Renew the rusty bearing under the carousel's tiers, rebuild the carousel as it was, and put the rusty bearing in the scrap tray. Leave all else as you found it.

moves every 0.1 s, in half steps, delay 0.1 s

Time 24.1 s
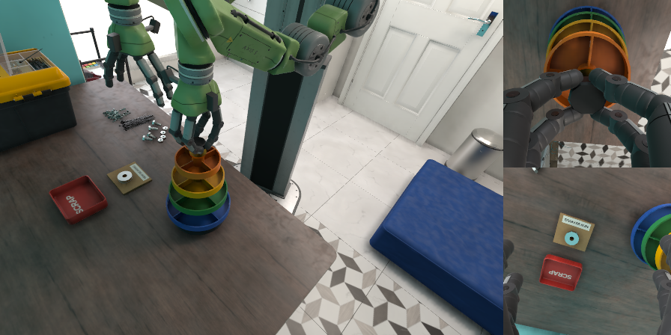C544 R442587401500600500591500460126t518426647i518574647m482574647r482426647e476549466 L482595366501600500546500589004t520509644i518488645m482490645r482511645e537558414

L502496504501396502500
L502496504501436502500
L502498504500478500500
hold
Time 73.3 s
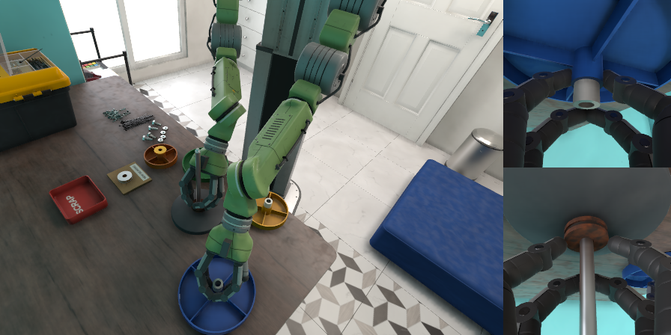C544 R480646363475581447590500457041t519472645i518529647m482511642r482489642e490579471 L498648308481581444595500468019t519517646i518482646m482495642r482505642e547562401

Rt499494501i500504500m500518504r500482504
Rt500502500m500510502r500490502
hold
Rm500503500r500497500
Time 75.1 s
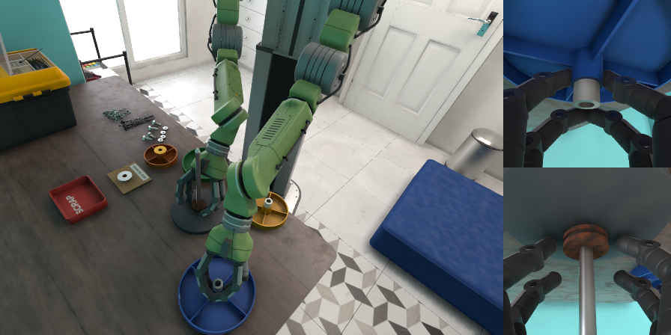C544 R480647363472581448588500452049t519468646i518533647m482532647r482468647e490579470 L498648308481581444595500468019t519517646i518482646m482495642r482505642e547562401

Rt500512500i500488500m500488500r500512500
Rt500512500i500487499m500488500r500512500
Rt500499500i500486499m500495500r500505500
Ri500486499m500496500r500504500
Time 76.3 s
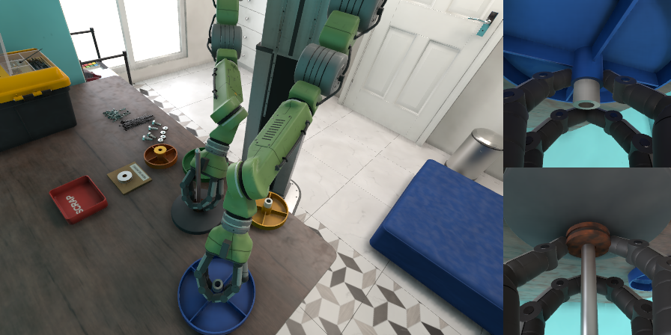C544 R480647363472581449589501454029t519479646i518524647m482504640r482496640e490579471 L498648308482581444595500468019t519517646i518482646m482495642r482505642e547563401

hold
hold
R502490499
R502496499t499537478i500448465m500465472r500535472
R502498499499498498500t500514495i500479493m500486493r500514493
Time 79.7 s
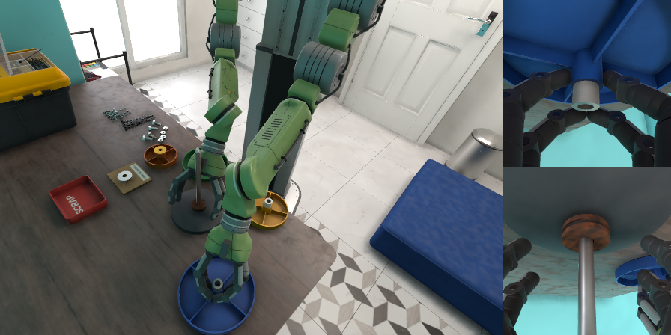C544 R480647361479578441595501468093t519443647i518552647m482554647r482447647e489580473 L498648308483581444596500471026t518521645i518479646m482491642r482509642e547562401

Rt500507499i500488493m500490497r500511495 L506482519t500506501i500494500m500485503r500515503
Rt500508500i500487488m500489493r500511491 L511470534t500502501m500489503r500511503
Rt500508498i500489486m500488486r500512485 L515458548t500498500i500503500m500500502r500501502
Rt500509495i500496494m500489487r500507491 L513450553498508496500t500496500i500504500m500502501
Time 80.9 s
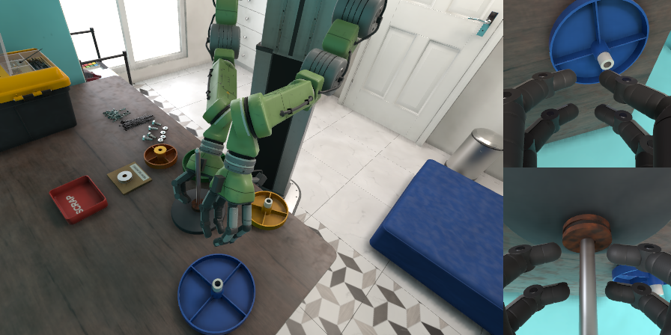C544 R480647361480578440595500469043t519469632i518528630m482528630r482472630e489580474 L497623330485589456552469420019t518518646i518482645m482484646r482515646e554570419

Rr500498501 L480450533504572465500t500502501
L482452532505572467500
L480454533505572467500
L481458535506572469500
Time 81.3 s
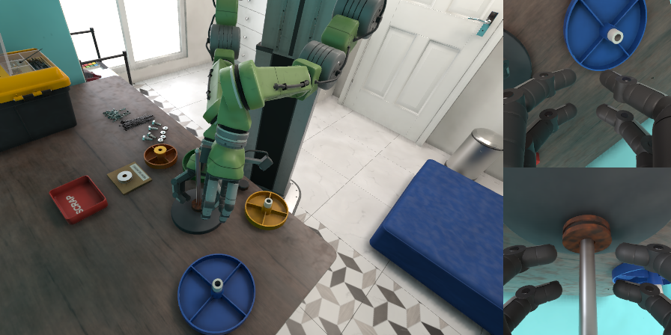C544 R480647361480578440595500469046t519469630i518531630m482531630r482469631e489580474 L493612338487593466496466406021t518519647i518482647m482482646r482518646e550565417

L482458534506572473500
L482462534506574475500
L482464534509574476500
L482466534510576478500
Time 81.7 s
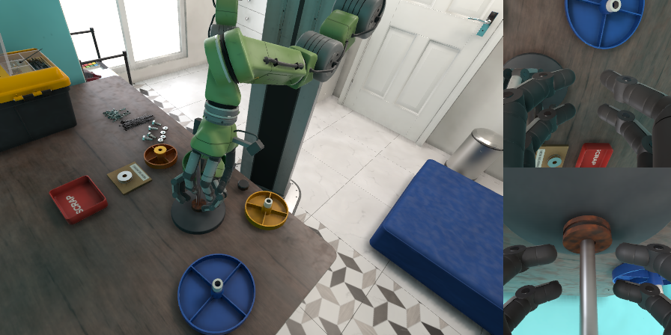C544 R480647361480578440595500469046t519469630i518531630m482531630r482469631e489580474 L489604345491597476441476423021t518519647i518481647m482481646r482519646e546558415

Re499502498 L481468535509576481500e481456491
L481468535509576485500
L482470534511576486500
L482472534512576488500
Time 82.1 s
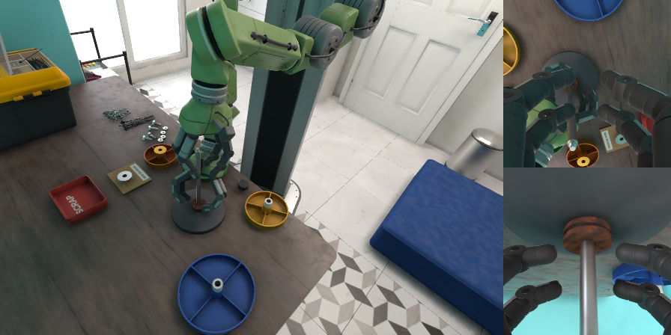C544 R480647361480578440595500469046t519469630i518531630m482531630r482469631e489581474 L485598353494599487406490466021t518519647i518481647m482481646r482519646e542550414

L483474532510574489500
L486478528509566491500
L487482525508554494500
L491486519506538495500
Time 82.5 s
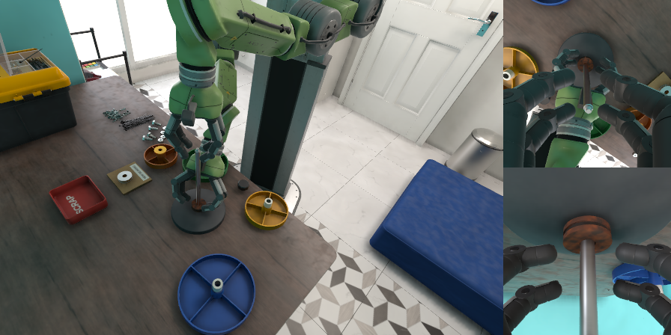C544 R480647361480578440595500469046t519469630i518531630m482531630r482469631e489581474 L481593360498600497401499517021t518519647i518481647m482481646r482519646e538543413

L496492511503522497500
L500496504502510499500
hold
hold
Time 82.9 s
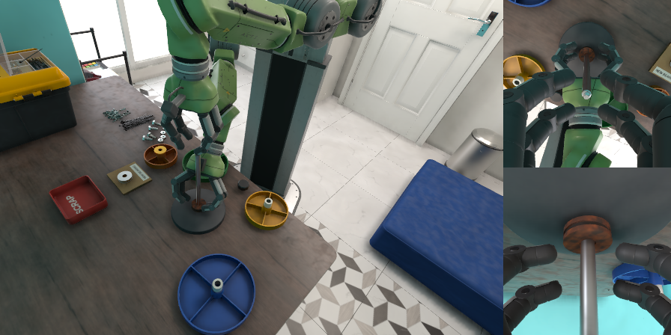C544 R480647361480578440595500469046t519469630i518531630m482531630r482469631e489581474 L480591362500600500405500531021t518519647i518481647m482481646r482519646e537541413

hold
R501506502 L501506502
R502512504 L502514504
R503516503 L502524504
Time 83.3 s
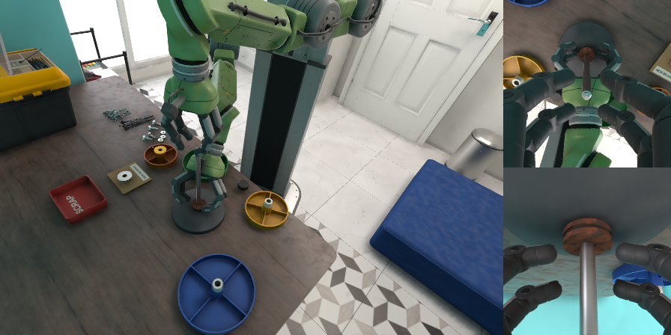C544 R480648361480578440595500469046t519469630i518531630m482531630r482469631e489581474 L480593362500600500405500531021t518519647i518481647m482481646r482519646e537542413

R503514501t500501500i500498500m500498500r500503500 L502528504t500497500i500503500m500502500r500498500
R503508501500496500500t500507500i500492500m500492500r500509500 L502526504t500495500i500505500m500504500r500496500
Rt500512500i500488500m500488500r500512500 L503518501t500495500i500505500m500504500
R502498504500496500500t500512500i500488500m500488500r500512500 Lt500495500i500505500m500504500r500496500
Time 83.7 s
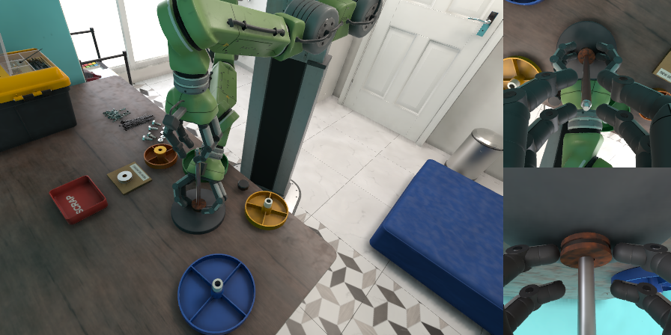C544 R480650361481578440596500471035t519474631i518525630m482524630r482476631e489581473 L480599362500600500405500531013t518514647i518485647m482484646r482516646e537544413

Rt500497500i500501500m500488500r500512500 L501500502t500495500i500505500m500504500r500496500
R501500502t500503496i500490495m500494496r500507496 Lt500495500i500506500m500504500r500496500
Rt500515490i500472483m500481486r500520485 Lt500495500i500506500m500504500r500496500
Rt500526483i500461469m500471473r500529472 Lt500495500i500506500m500504500r500496500
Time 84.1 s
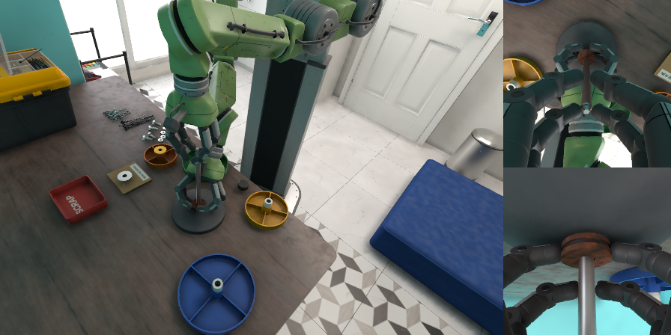C544 R480650361482578440596500472032t519475630i518523630m482510625r482491626e489581473 L480599362500600500405500531001t518508647i518491647m482489646r482511646e537545413

Rt500528481i500460466m500474477r500526476 Lt500496500m500505500r500496500
Rt500532478i500458465m500474481r500526480 L502502504t500496498i500507497m500506498r500494498
Rt500532477i500457465 L502506504t500490495i500516492m500514493r500485493
R501496502t500532476i500457464m500473480r500527479 L502508504t500497498i500506497m500504498r500496498
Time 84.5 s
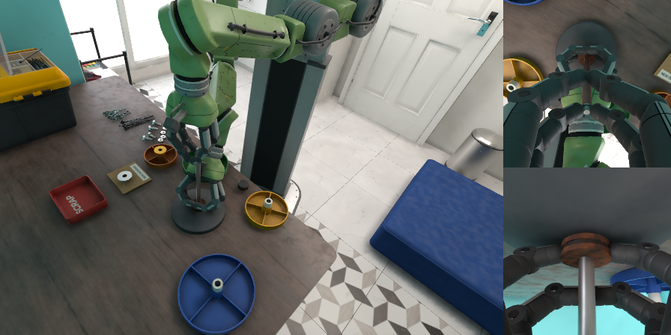C544 R480650361482578440596500471030t518477632i518523630m482506624r482494625e489581473 L480599362500600500405500531000t518506646i518494647m482490646r482510646e537545413

R501494502i500456462m500473476r500527475 L502508504m500504498
R500492500 Lt500498499i500504498
R500490500499504498500
R499490503499524498500
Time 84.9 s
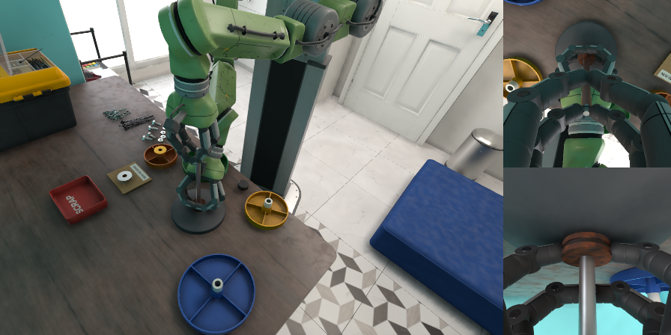C544 R480650361481578440596500471030t519477632i518523631m482506625r482494626e489581474 L480600362500600500405500531000t518506647i518494647m482490646r482510646e537545413

R496490502500544500500
R496490502500554500500
R497490503500550500500 Lt500498499
R500490500500512500500
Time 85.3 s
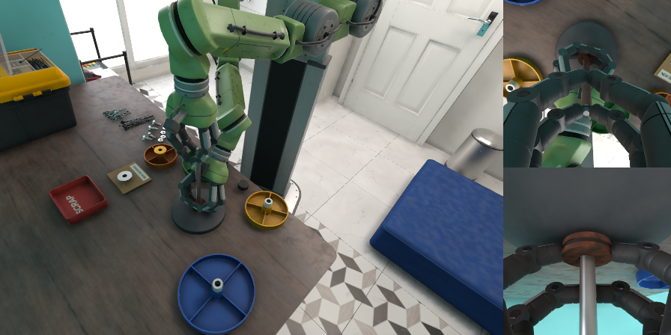C544 R479650362462578450580500440030t519478632i518524631m482506625r482494626e491580467 L480600362500600500405500531000t518506647i518494647m482490646r482510646e537545413

R504490498500468500500 Li500504498r500496499
R505490498499446498500 Lt500498498
R504490500499450498500
R501490502500490500500
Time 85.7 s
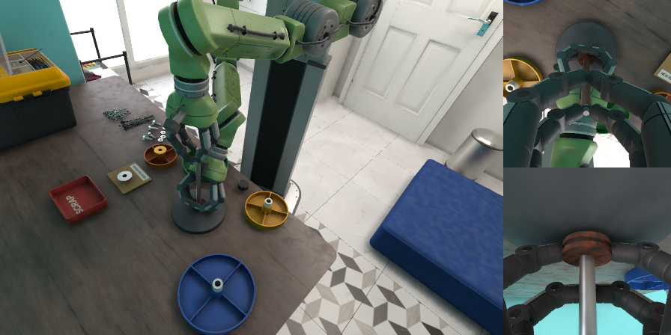C544 R480650362478578441594500465030t519478632i518524632m482506625r482494626e489581473 L480600362500600500405500531000t518507646i518494646m482489646r482509646e537545413

R499490503500532500500
R497490503500552500500
R499490503500548500500
R500490500500510500500
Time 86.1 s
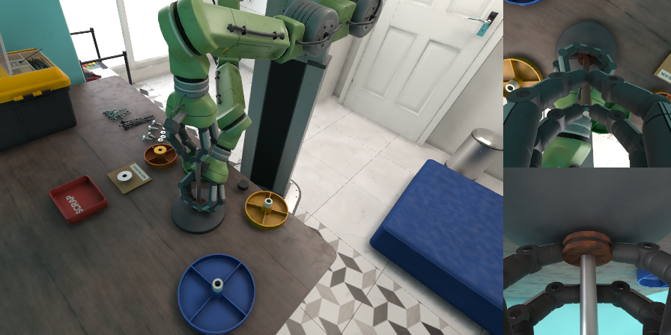C544 R479649362462578450580500440030t519478632i518524632m482506625r482494626e491580468 L480600362500600500405500531000t518507646i518494646m482490646r482509646e537545413

R504490498500468500500
R505490498500448500500
R504490498500450500500
R502490499500488500500
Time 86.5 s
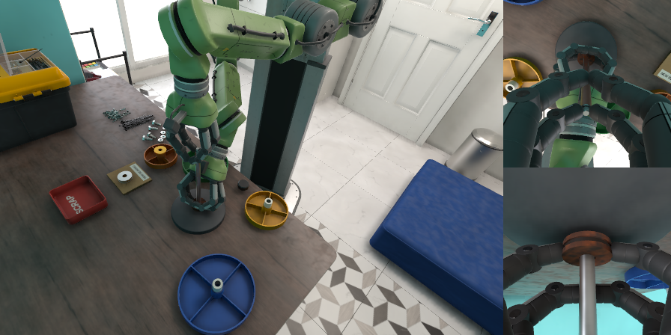C544 R480649362478578441594500465030t519478632i518524632m482506625r482494626e489581473 L480599362500600500405500531000t518507646i518494646m482489646r482509646e537545413

R499490503500530500500
R497490503499552498500
R497490503500550500500
R500490500502510499500
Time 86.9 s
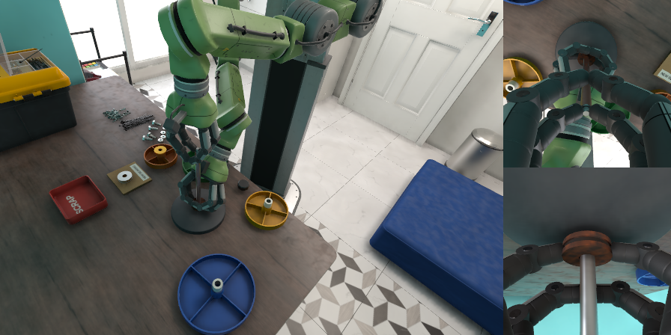C544 R479649362462577449580500440030t519478632i518524632m482506625r482494626e491580468 L480600362500600500405500531000t518507646i518494646m482490646r482509646e537545413

R504490498502468499500
R505490498500448500500t499530474i500456459
R504490498500452500500
R503490501499490498500 Li500503498
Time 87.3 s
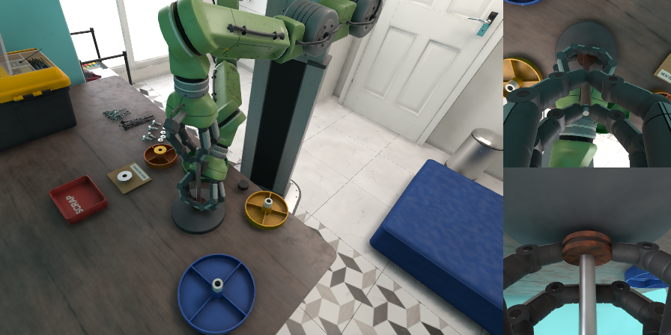C544 R480648362477578442594501465030t519478632i518524632m482506625r482494626e489581473 L480600362500600500405500531000t518507646i518494646m482489646r482509646e537545413

R499490503499530498500
R497490503500550500500
R497490503500548500500
R500490500500510500500
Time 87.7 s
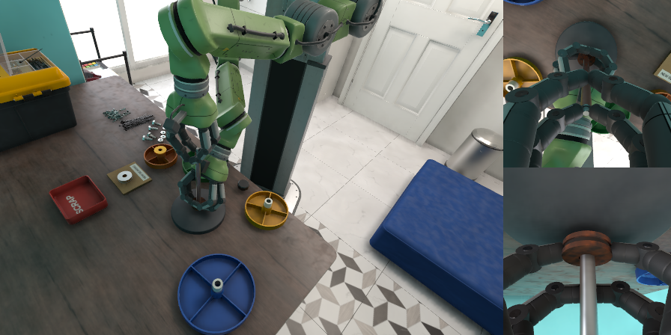C544 R479648362462577449580500440030t519478632i518524632m482506625r482494626e491580468 L480600362500600500405500531000t518507646i518494646m482490646r482509646e537545413

R504490498502470499500
R505490498502450499500
R505490498500448500500
R504488498500466500500
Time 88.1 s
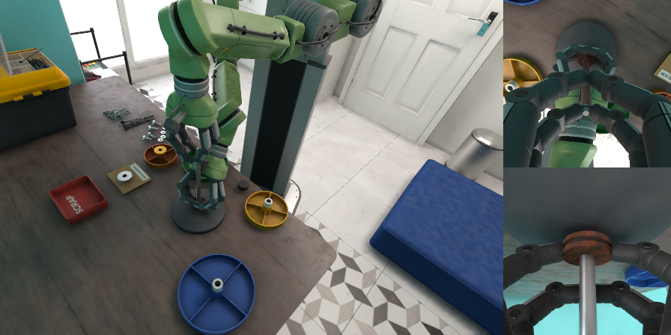C544 R480648361478578441594500466030t519478632i518524632m482506625r482494626e489581473 L480600362500600500405500531000t518507646i518494646m482489646r482509646e537545413

R503490501500486500500
hold
hold
R500494500
R500498500t499526482i501462472m500478482r500522481
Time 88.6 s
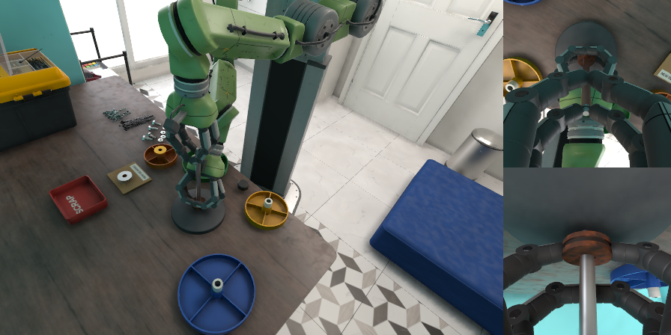C544 R480648361481578440596500471030t519478632i518524632m482506625r482494626e489581474 L480599362500600500405500531000t518507646i518494646m482489646r482509646e537545413

R500498500500496500500t500510495i500483494m500491495r500509495
R500498500500494500500t500500501i500499501m500499500r500501500
Rt500500501i500501500m500501500r500499500
R501502502t500500503m500502500r500498500
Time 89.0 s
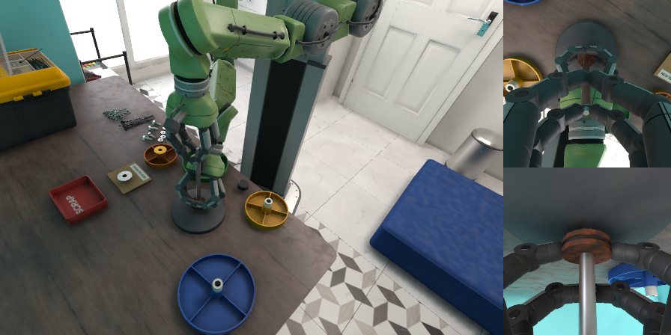C544 R480647361483577438596500474034t520475634i518525633m482507626r482493627e488581474 L480599362500600500405500531000t518507646i518494646m482489646r482509646e537545413

Rt500500504i500501499m500502499r500498499
Rt500497508i500505499m500506501r500494501
R502506504502502499500t499491507i500508498m500514503r500487503
R502506504502504499500t499488504i500506498m500519504r500481503
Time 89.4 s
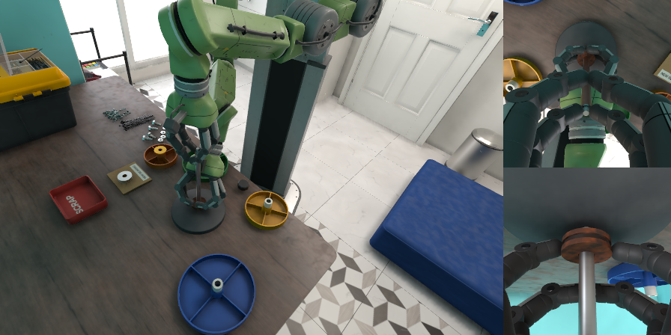C544 R480648361483578439596500473043t519471642i518530632m482513627r482487628e489581474 L480600362500600500405500531000t518507646i518494646m482490646r482509646e537545413

R500504504500506500500t499490501i500502499m500517503r500483503
R500506504500506500500t500496498i500498500m500497502r500503502
R501504502500502500500t500506492i500492500m500489501r500511501
R501504502502498499500t500515489i500489500m500488500r500512500
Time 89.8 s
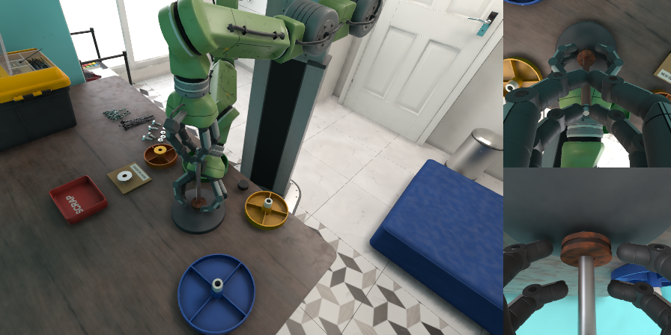C544 R480649361481578440595500470049t518464640i518530631m482520631r482480631e489581474 L480600362500600500405500531000t518507646i518494646m482490646r482509646e537545413

Rt500514491i500488500m500495500r500506500
R500496500500498500500i500494500m500496500r500504500
Rt500505496i500491496m500492496r500508496
Rt500517489i500474483m500476483r500523483
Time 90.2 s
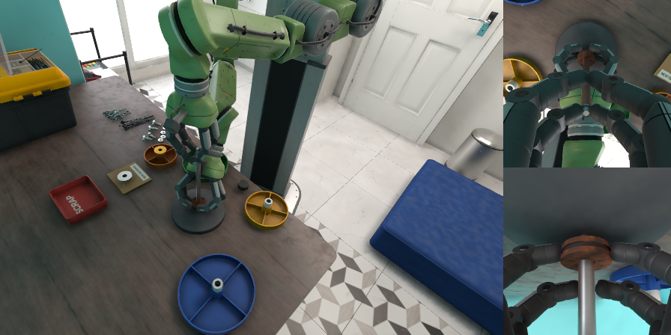C544 R480649361482578440596500472033t519475632i518524632m482512630r482488630e489581474 L480600362500600500405500531000t518507646i518494646m482490646r482509646e537545413

Rt500526482i500462468m500468470r500532470
Rt500528479i500460463m500471471r500529471
Rt500531478i500457463m500469471r500532471
Rm500469472
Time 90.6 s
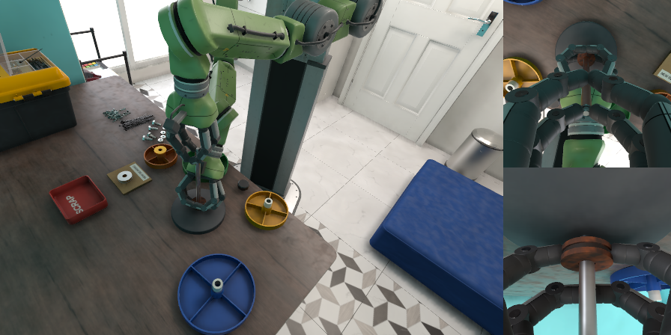C544 R480649361482578440596500471030t518478631i518524630m482506626r482495626e489581474 L480600362500600500405500531000t518507646i518494646m482489646r482509646e537545413

R503492501m500468471
R503490501t500528479i500458465m500469471r500531470
R503488501t500526482i500460469m500471474r500528473
R501486502500504500500t500524484i500462473m500474478r500526477
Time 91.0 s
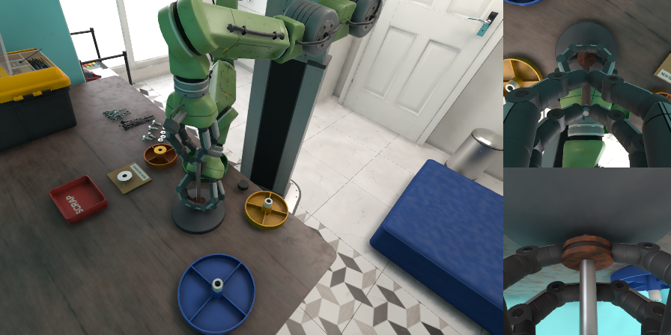C544 R480649361482578440596500471030t519478632i518524631m482505628r482495628e489581474 L480600362500600500405500531000t518507646i518494646m482489646r482509646e537545413

R499486503500522500500t500522486i500465477m500477481r500523481
R497488503500542500500t499520488i500468480m500480485r500520484
R497488503500554500500t500522484i500466477m500478482r500522481
R496488502500550500500t502530475i500458463m500470469r500530468
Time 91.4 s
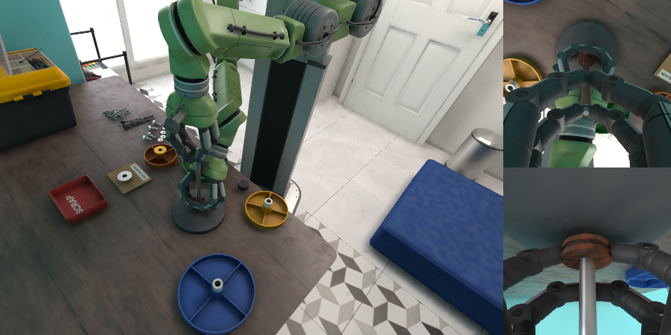C544 R479648362467578447585500447030t516477633i518523631m482505628r482495628e491580470 L480600362500600500405500531000t518507646i518494646m482490646r482509646e537545413

R500488500500510500500t503530476i500459464m500470470r500530469
R504490498500468500500
R504490500499448498500t501531475i500458461m500469467r500531466
R504490500499450498500t501530477i500459464m500470470r500530469
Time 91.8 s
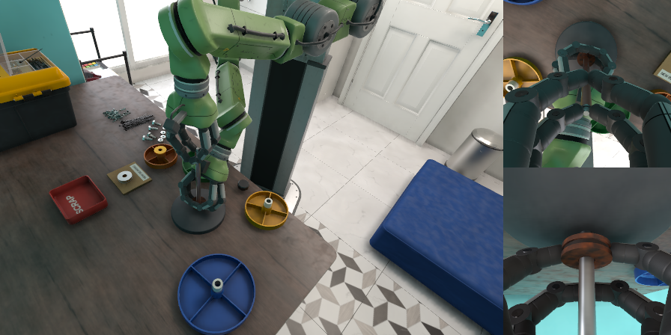C544 R480648362473578443591500458030t518478633i518523632m482505628r482495628e490580472 L480600362500600500405500531000t518507646i518494646m482489646r482509646e537545413

R502490499500490500500t501526480i500461468m500472475r500528474
R499490503502532499500t500523484i499464473m500476480r500524479
R497490503502552499500t500520487i499468479m500480485r500520484
R497490503500548500500t501516489i499473483m500485489r500515488
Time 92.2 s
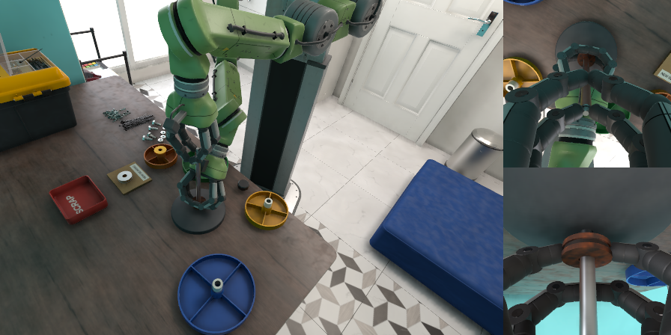C544 R479648362467578447585500447030t518477633i518523632m482505628r482495628e491580470 L480600362500600500405500531000t518507646i518494646m482489646r482509646e537545413

R500492500500510500500t500524483i499464473m500476480r500524479
R504494500502470499500t499528479i499461467m500472474r500528473
R505492502502450499500t498526482i500464472m500475478r500525477
R504492500500452500500t498527480i500462469m500473476r500527475
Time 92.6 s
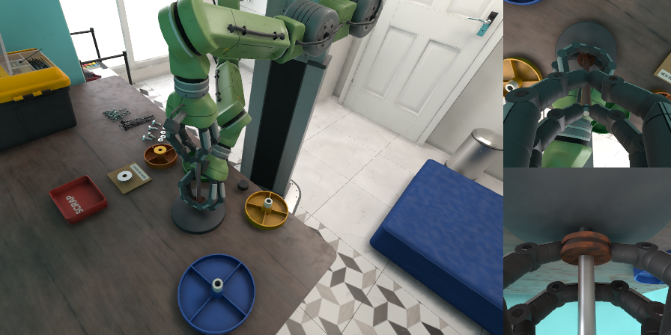C544 R480647361473578443591500458030t519477633i518523632m482505628r482495628e490580472 L480600362500600500405500531000t518507646i518494646m482489646r482509646e537545413

R501492502500490500500t499530475i500458461m500469468r500531467
R499492503500532500500t499531475i500458460m500469467r500532466
R497492503502552499500i500457459
R497490503500548500500
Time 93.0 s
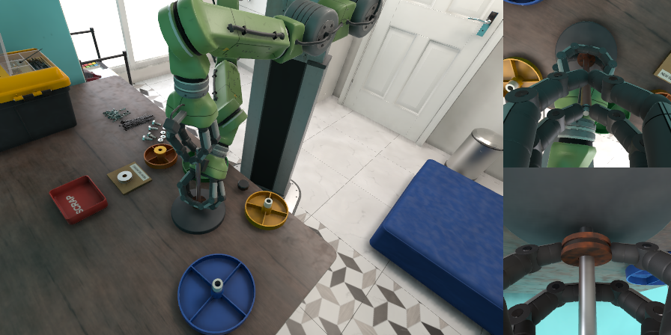C544 R479647362467578447585500447030t519477633i518523632m482505628r482495628e491580470 L480600362500600500405500531000t518507646i518494646m482490646r482509646e537545413

R501490502500510500500
R504492500502470499500
R506490499501450497500
R504490500499452498500
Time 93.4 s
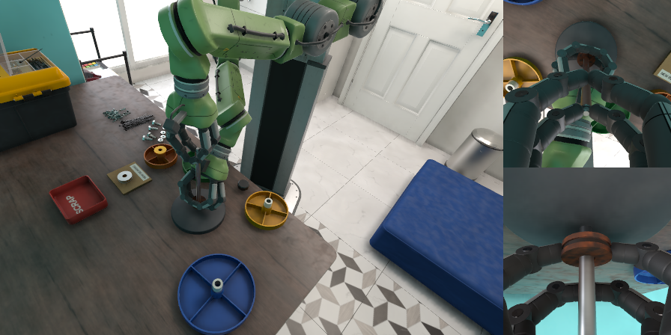C544 R480647361473578443591500458030t518477633i518523632m482505628r482495628e490580472 L480600362500600500405500531000t518507646i518494646m482489646r482509646e537545413

R501490502500490500500
R499490503500532500500t500529476i500458461m500469469r500531468
R497490503500552500500t500526480i500461467m500472474r500528473
R497490503500548500500t500529477i500459462m500470470r500530469
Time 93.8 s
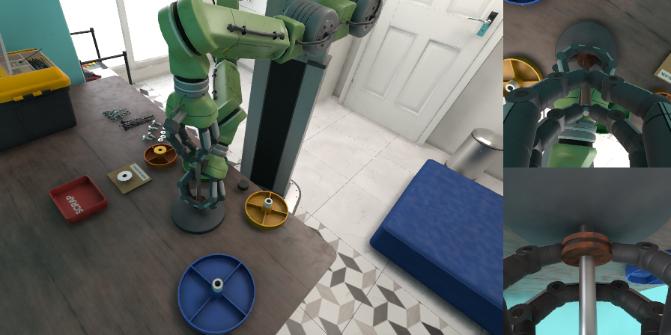C544 R479646362467578446585500447030t518477633i518523632m482505628r482495628e491580470 L480600362500600500405500531000t518507646i518494646m482489646r482509646e537545413

R501490502502510499500t500530476i500458460m500469468r500531467
R504492500502470499500t500531475i500458459m500469467r500532466
R506490499500450500500
R504490500500452500500
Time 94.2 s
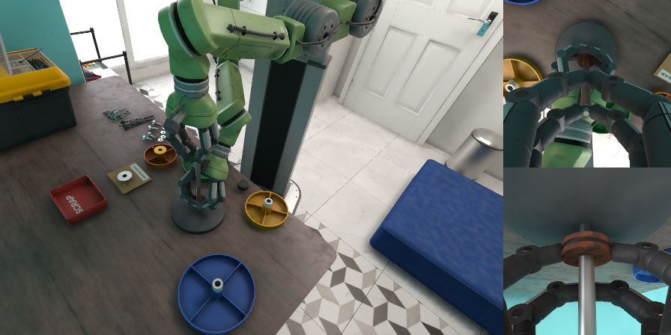C544 R480646361473578443591501458030t518477633i518523632m482505628r482495628e490580472 L480600362500600500405500531000t518507646i518494646m482489646r482509646e537545413

R501490502499490498500
R499490503502532499500
R497490503502552499500
R497490503500550500500
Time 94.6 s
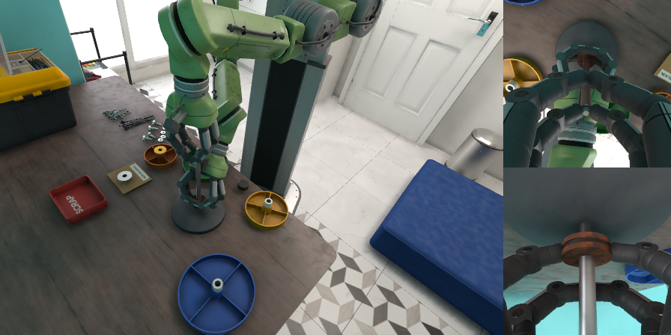C544 R479646362467578446585500448030t518477633i518523632m482505628r482495628e490580470 L480600362500600500405500531000t518507646i518494646m482489646r482509646e537545413

R501490502500512500500 Li500504499
R504490500502470499500
R506490499502450499500
R504490500500452500500
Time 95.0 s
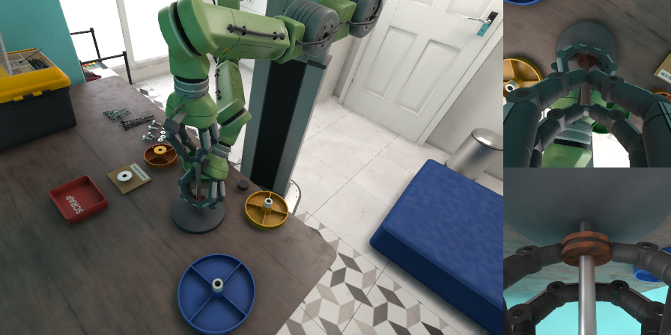C544 R480646361473578443591501458030t518477633i518523632m482505628r482495628e490580472 L480600362500600500405500531000t518507646i518494646m482489646r482509646e537545413

R501490502499490498500
R499492503500532500500
R497490503502552499500
R497490503502554499500
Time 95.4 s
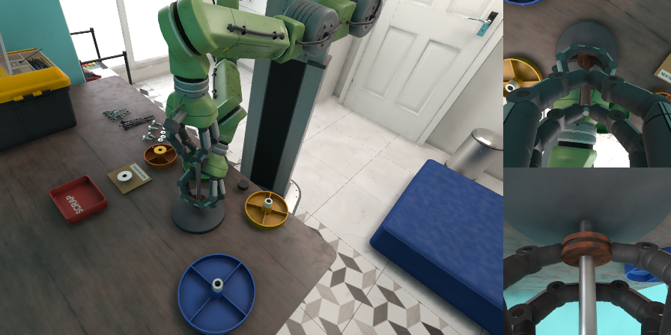C544 R479645362467578446585500448030t518477633i518523632m482505628r482495628e490580470 L480600362500600500405500531000t518507646i518494646m482489646r482509646e537545413

R499490503500536500500
hold
R501492502
hold
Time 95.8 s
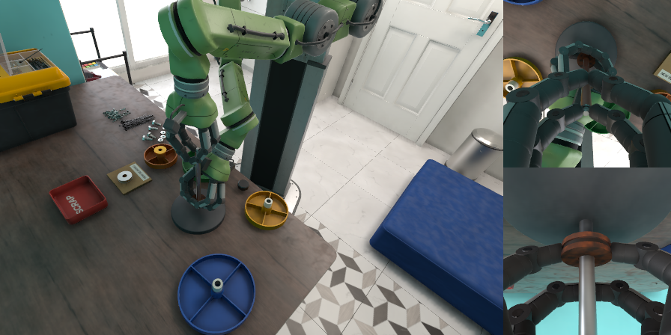C544 R478645362459577452577500436030t518477633i518523632m482505628r482495628e492579467 L480600362500600500405500531000t518507646i518494646m482489646r482509646e537545413

hold
R501496502
R501498502t500525485i500463471m500474477r500527476
R501498502502500499500t500510495i500484493m500489493r500511493
R501498502502498499500t500500501i500500501m500499500r500501500
R501498502t500500501i500501500m500501500r500499500
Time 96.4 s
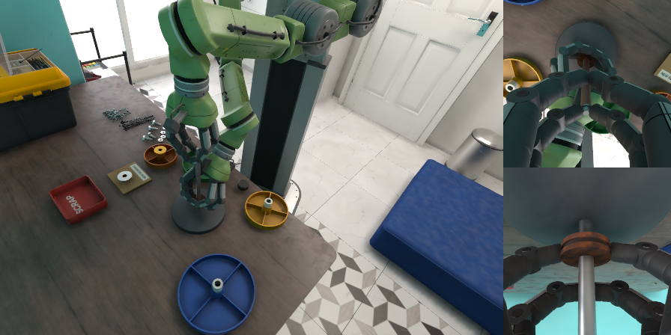C544 R479645362460578451577500436032t518475634i518523632m482506628r482495629e492579467 L480600362500600500405500531000t518507646i518494646m482489646r482509646e537545413

Rt500500503i500502500m500502500r500499500
R500504504502500499500t500501503i500502499m500502499r500498499
R501506506502498499500t500497507i500506499m500505500r500495500
R502508505500494500500t501491506m500511501r500488501
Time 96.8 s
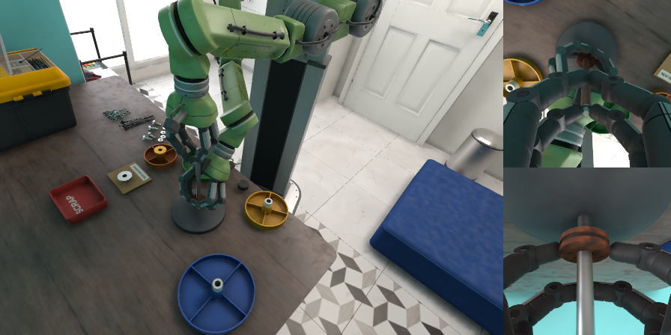C544 R479645362461578451578500437038t518473639i518526632m482509628r482492629e492579467 L480600362500600500405500531000t518507646i518494646m482489646r482509646e537545413

R502508504496488502500t501488504i500504499m500517502r500483502
R502512504495478504500t500492500i500501499m500517502r500483501
R501514502494470505500t500497497
R502512499491466504500t500501495r500494500
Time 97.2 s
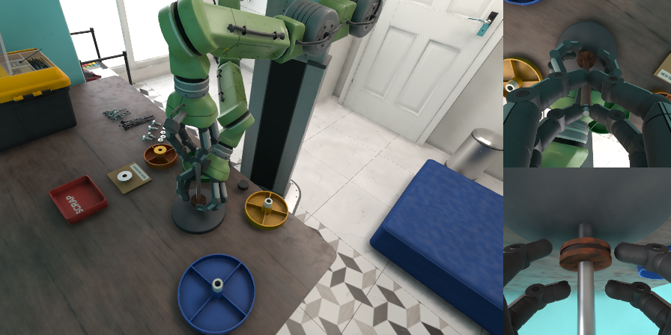C544 R479647361467575443586500450052t518462642i518530631m482527631r482473630e490580471 L480600362500600500405500531000t518507646i518494646m482489646r482509646e537545413

R502512499491466504500t500502495
R502510499493472503500t500503495
R501506502495482502500t500506493i500497500m500497500r500503500
R501502502496490502500t500511494i500491500m500491500r500508500
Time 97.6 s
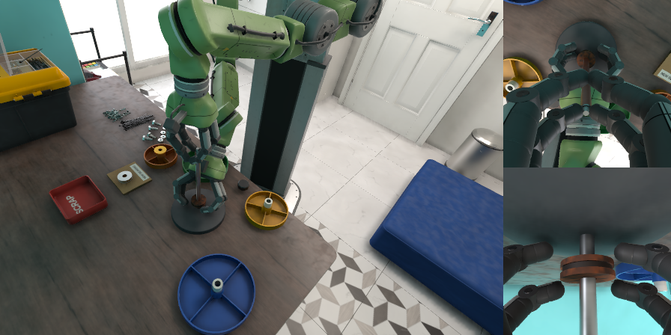C544 R480649361478571433595500468047t519467634i518529631m482528631r482472630e489581476 L480600362500600500405500531000t518507646i518494646m482489646r482509646e537545413

R501500502498492501500t500513496i500488500m500488500r500512500
Ri500488500m500489500r500511500
Rt500510500i500495500m500495500r500505500
Rt500507500i500496500m500496500r500504500
